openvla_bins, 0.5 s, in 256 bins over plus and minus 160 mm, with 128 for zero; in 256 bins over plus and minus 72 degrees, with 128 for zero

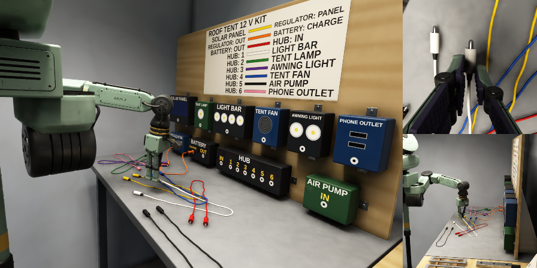R -164 143 851, -16 97 21, 36 -14 92, 12. Base. Camera 350, 5 -99 -16

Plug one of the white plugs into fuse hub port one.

168 101 143 125 186 138 1 128 128 128
